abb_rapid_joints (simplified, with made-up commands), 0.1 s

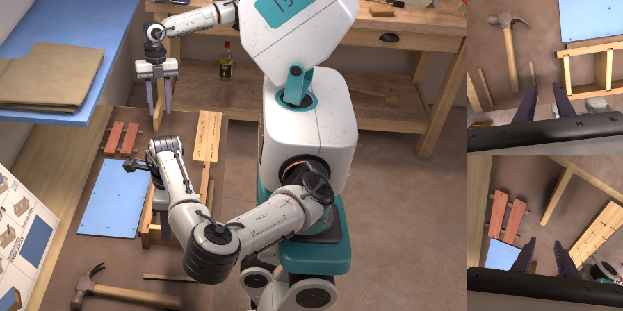R joints 118 63 -123 93 -63 79 96, 451 -336 967, -7 25 -96, -96 -28 0, 43. L joints 115 50 -105 125 106 -85 71, 358 189 1000, 0 0 -100, -2 -100 0, 36. Torso joints 369. Base. Camera 235 1003 1974, -2 -75 -66, -100 -3 6
T_ROB_R: MoveAbsJ [117.7,63.1,-123.1,92.8,-62.8,79.5,96.2], v10, fine, tool0;
T_ROB_R: g_MoveTo 43.2;
T_ROB_L: MoveAbsJ [115.1,50.2,-105.0,124.7,105.6,-84.8,70.6], v10, fine, tool0;
T_ROB_L: g_MoveTo 36.2;
Set_torso [369.1];
Set_base [0.0,0.0,0.0];

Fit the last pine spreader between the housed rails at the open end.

T_ROB_R: MoveAbsJ [117.4,66.3,-122.6,88.1,-64.2,80.8,98.5], v300, fine, tool0;
T_ROB_L: MoveAbsJ [115.1,50.2,-105.0,124.7,105.5,-84.8,70.7], v10, fine, tool0;
Set_base [-0.1,0.0,0.0];
